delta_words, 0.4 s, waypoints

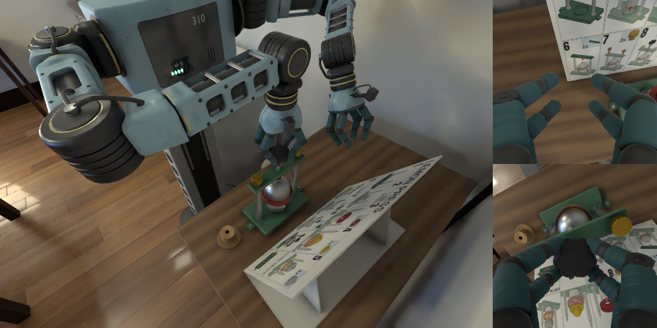R 50 379 387, 0 100 0, 96 0 28, 23, tips 19 -19 130, 19 20 130, -19 21 130, -19 -21 130. L 251 418 464, 22 87 -45, -90 0 -44, 34, tips 18 25 130, 19 -25 131, -19 -25 131, -19 25 131. Base. Camera 620, -5 73 68, 100 7 0

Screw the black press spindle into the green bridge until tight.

R down 9 close 15t500512495i501480492m501478491r501523490 L right 0 close 1t500500500i500500500m500500500r500499500
